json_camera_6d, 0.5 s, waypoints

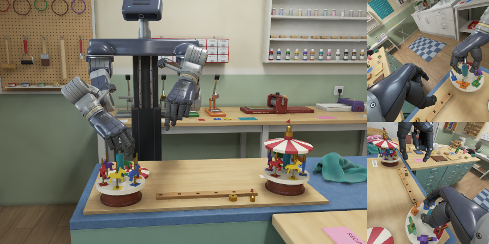R -183 88 1027, 27 86 44, 72 13 -68, 26, tips 15 26 124, 23 67 125, 6 68 125, -10 41 65, -21 39 60. L -39 7 1003, -18 95 25, 25 -20 95, 30, tips 15 -15 124, 15 -78 125, 6 -44 75, -9 -40 66, -21 -39 59. Base. Camera 470, 1 -98 -21
{"right": {"position": [-0.183, 0.088, 1.027], "rotation": [0.643, -0.499, 0.581, 0.718, 0.129, -0.684], "gripper": 0.026, "thumb": [0.015, 0.026, 0.124], "index": [0.023, 0.067, 0.125], "middle": [0.006, 0.068, 0.125], "ring": [-0.010, 0.041, 0.065], "little": [-0.021, 0.039, 0.060]}, "left": {"position": [-0.039, 0.007, 1.003], "rotation": [-0.953, -0.229, 0.199, 0.246, -0.200, 0.948], "gripper": 0.030, "thumb": [0.015, -0.015, 0.124], "index": [0.015, -0.078, 0.125], "middle": [0.006, -0.044, 0.075], "ring": [-0.009, -0.040, 0.066], "little": [-0.021, -0.039, 0.059]}, "base": [0.000, 0.000, 0.000]}

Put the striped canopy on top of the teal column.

{"right": {"position": [-0.177, 0.069, 1.027], "rotation": [0.651, -0.493, 0.577, 0.712, 0.133, -0.689], "gripper": 0.039, "thumb": [0.015, 0.019, 0.124], "index": [0.023, 0.075, 0.125], "middle": [0.006, 0.075, 0.125], "ring": [-0.010, 0.040, 0.065], "little": [-0.021, 0.039, 0.060]}, "left": {"position": [-0.039, 0.007, 1.003], "rotation": [-0.953, -0.229, 0.199, 0.246, -0.200, 0.948], "gripper": 0.030, "thumb": [0.015, -0.016, 0.124], "index": [0.015, -0.077, 0.125], "middle": [0.006, -0.043, 0.074], "ring": [-0.010, -0.040, 0.066], "little": [-0.021, -0.039, 0.059]}, "base": [0.000, 0.000, 0.000]}
